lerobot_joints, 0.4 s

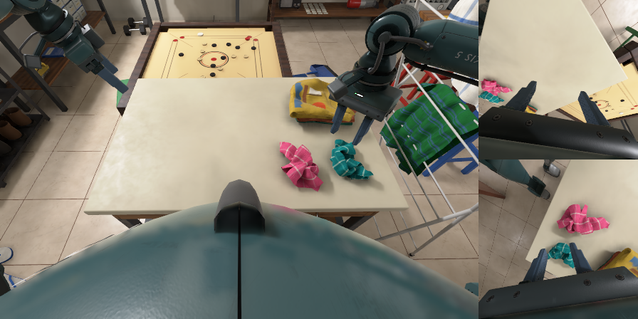R joints 86 51 -89 102 -87 94 -81, 434 -241 980, -14 -1 -99, 74 67 -11, 44. L joints 99 52 -104 73 111 -68 -40, 584 308 1018, 20 -31 -93, 84 54 0, 82. Torso joints 436. Base. Head 0 55. Camera 101 0 1353, 57 0 -82, 0 -100 0
{"right_j1.pos": 85.7, "right_j2.pos": 51.3, "right_j3.pos": -88.9, "right_j4.pos": 102.2, "right_j5.pos": -87.4, "right_j6.pos": 94.0, "right_j7.pos": -80.9, "right_grip.pos": 40, "left_j1.pos": 98.7, "left_j2.pos": 51.6, "left_j3.pos": -104.1, "left_j4.pos": 73.3, "left_j5.pos": 111.1, "left_j6.pos": -67.5, "left_j7.pos": -39.7, "left_grip.pos": 75, "t1.pos": 435.7, "forward.pos": 0.0, "left.pos": 0.0, "turn_left.pos": 0.0, "pan.pos": 0.0, "tilt.pos": 55.1}

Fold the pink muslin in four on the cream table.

{"right_j1.pos": 84.5, "right_j2.pos": 41.8, "right_j3.pos": -91.6, "right_j4.pos": 89.0, "right_j5.pos": -86.2, "right_j6.pos": 92.6, "right_j7.pos": -70.3, "right_grip.pos": 40, "left_j1.pos": 98.8, "left_j2.pos": 51.6, "left_j3.pos": -104.1, "left_j4.pos": 73.3, "left_j5.pos": 111.1, "left_j6.pos": -67.7, "left_j7.pos": -39.7, "left_grip.pos": 75, "t1.pos": 434.8, "forward.pos": 0.0, "left.pos": -0.3, "turn_left.pos": 0.0, "pan.pos": 0.0, "tilt.pos": 55.0}
